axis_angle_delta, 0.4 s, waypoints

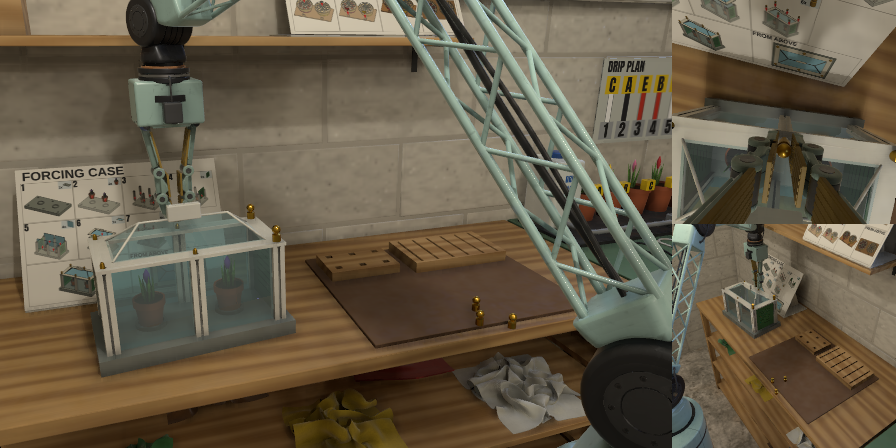R 867 -112 227, 0 0 -100, -56 -83 0, 15. Camera 74 658 550, 47 -83 -32, -87 -49 1

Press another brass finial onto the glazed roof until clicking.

position: 0.0 0.0 -1.0; rotation: -0.73 0.56 0.39 0.2; gripper: 0.0
